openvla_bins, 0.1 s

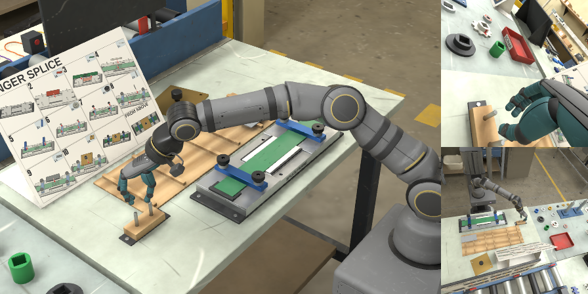R -174 109 1353, 2 82 58, -100 0 5, 20, tips 12 23 104, 20 55 105, 5 56 106. Base. Camera 953, -2 -81 -58

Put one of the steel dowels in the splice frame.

127 131 127 128 128 128 64 128 128 128 128 128 128 128 128 128 128 128 128
